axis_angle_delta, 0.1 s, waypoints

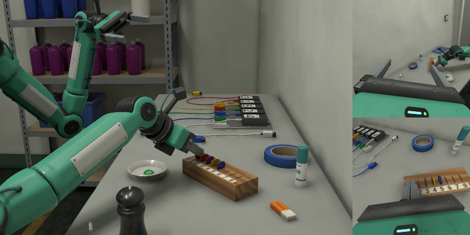R 727 70 64, 59 53 -61, 67 -75 0, 0. L 520 364 344, 86 -51 -9, -49 -75 -44, 110. Camera 781 -824 413, -11 95 -28, 99 11 -3

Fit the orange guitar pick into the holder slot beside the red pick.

right position: -0.1 0.0 -0.4; rotation: 0.64 -0.72 -0.29 0.1; gripper: 0.0
left position: 0.0 0.0 0.0; rotation: 0.66 -0.75 0.02 0.1
